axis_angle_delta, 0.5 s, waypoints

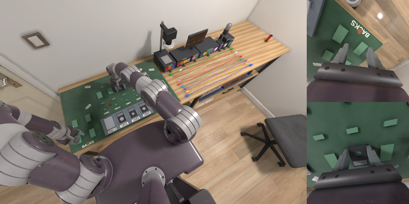R 594 -39 832, 1 0 -100, 0 100 0, 53. L 332 330 884, 0 1 -100, -46 89 1, 57. Base. Head -27 63. Camera -1 -27 1647, 40 -21 -89, -46 -89 0

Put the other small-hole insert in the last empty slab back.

right position: -2.4 1.7 2.5; rotation: -0.98 0.18 0.05 0.4; gripper: 5.1
left position: 0.1 0.0 -0.1; rotation: 0.08 0.01 -1.00 0.3
base: 0.0 0.0 0.0
